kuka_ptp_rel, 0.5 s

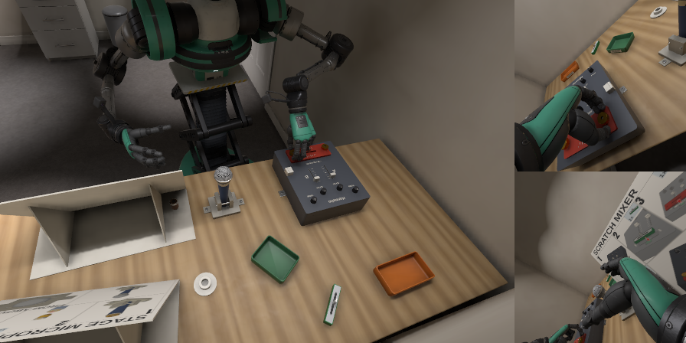R joints -37 26 32 127 141 -32 -4, 393 -299 213, 45 88 16, 89 -46 1, 96, tips 15 -12 123, 21 106 124, 4 106 125, -13 107 122, -28 104 102. L joints 73 50 -77 120 40 -74 62, 494 98 100, 0 1 -100, -98 18 0, 33, tips 15 -22 124, 24 -71 125, 6 -70 125, -10 -41 66, -21 -39 59. Torso joints 220. Base. Camera 983 -368 744, -54 36 -76, 48 88 8

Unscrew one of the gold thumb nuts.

R: PTP_REL {A1 -0.13, A2 0.00, A3 0.17, A4 0.26, A5 0.03, A6 0.08, A7 0.10}
L: PTP_REL {A1 5.46, A2 3.24, A3 -2.38, A4 -12.91, A5 44.59, A6 18.15, A7 -73.54}
L: SET_little({little_x -0.1, little_y 0.1, little_z 1.1})
SET_torso({t1 -0.9})
